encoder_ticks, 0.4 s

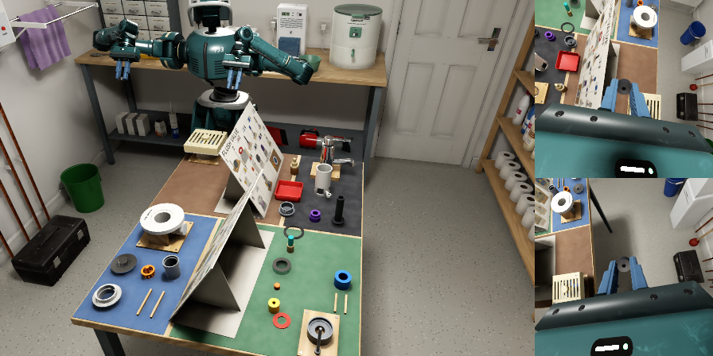R joints 115 60 -82 118 -98 86 54, 483 -237 355, 65 5 -76, 7 -100 0, 21. L joints 90 55 -52 117 -107 101 51, 485 244 357, 66 -4 -75, -5 -100 0, 21. Torso joints 375. Base. Camera 1856 712 957, -79 -19 -58, -23 97 0
3361,2730,1111,3386,933,3030,2661,21,3076,2672,1462,3381,826,3197,2626,21,375,0,0,2048

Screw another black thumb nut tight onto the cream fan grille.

3347,2708,1104,3388,924,3020,2559,0,3075,2672,1462,3381,826,3196,2625,1,375,0,0,2048
